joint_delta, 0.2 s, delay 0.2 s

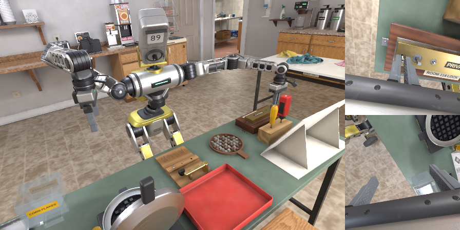R joints 7 133 4 103 -46 91 119, 330 -392 335, 0 0 -100, 96 -29 0, 110. L joints 103 81 -110 57 97 -87 -24, 368 642 101, 0 -4 -100, 1 -100 4, 8. Torso joints 307. Base. Camera 1025 -470 671, -77 44 -47, 53 85 -8

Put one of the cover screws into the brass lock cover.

L492498498495505508496492 B500500500
